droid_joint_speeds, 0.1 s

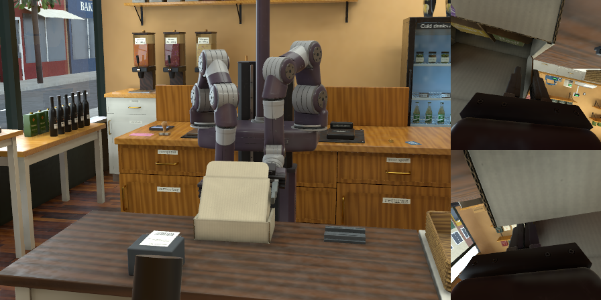R joints -30 37 83 71 32 -91 7, 455 -97 99, 99 -4 -14, 4 100 3, 6. L joints -29 11 84 87 30 -65 5, 440 96 114, 89 3 -46, -6 100 -5, 22. Torso joints 780. Base. Camera 2122 349 593, -96 -22 -19, -22 98 -1

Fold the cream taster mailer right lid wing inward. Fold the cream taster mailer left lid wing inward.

[0.00, 0.00, 0.00, 0.00, 0.00, 0.00, 0.00, 1.00, 0.00, 0.00, 0.00, 0.00, 0.00, 0.00, 0.00, 0.71, 0.000, 0.000, 0.000, 0.00]
